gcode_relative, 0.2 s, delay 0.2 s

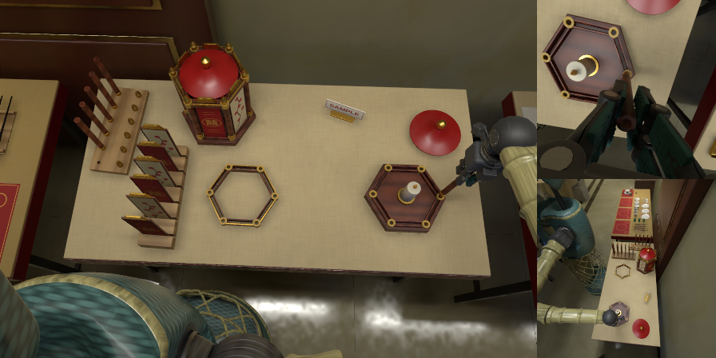R 627 -667 222, 1 0 -100, 6 -100 0, 13. Base. Camera 156 -255 1252, 33 8 -94, 19 -98 -1

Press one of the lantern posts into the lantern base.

G91 G1 X0.0 Y-0.3 Z-0.2 A0.0 B0.0 C0.0 S0.2
